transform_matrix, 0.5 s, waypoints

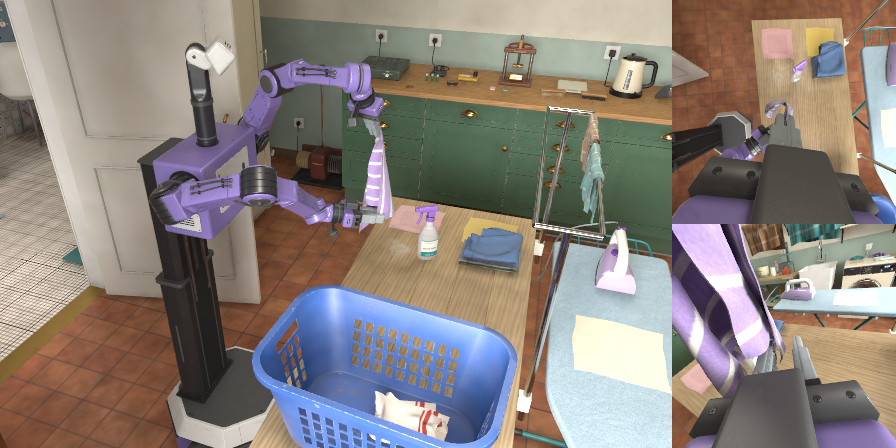R 573 115 1108, 87 45 -17, 46 -89 0, 26. L 545 134 1390, 14 48 -87, 96 -27 0, 2. Base. Camera 962 -1373 2032, -29 80 -53, 94 33 -1
right matrix: 0.155 0.461 0.874 0.573 0.080 -0.888 0.454 0.115 0.985 -0.001 -0.174 1.108; gripper: 0.026
left matrix: 0.230 0.964 0.135 0.545 0.836 -0.266 0.481 0.134 0.499 0.003 -0.866 1.390; gripper: 0.002
base: 0.000 0.000 0.000

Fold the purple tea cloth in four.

right matrix: 0.155 0.469 0.870 0.573 0.081 -0.883 0.462 0.115 0.985 -0.001 -0.175 1.108; gripper: 0.015
left matrix: 0.228 0.964 0.135 0.544 0.836 -0.265 0.481 0.134 0.499 0.003 -0.866 1.391; gripper: 0.000
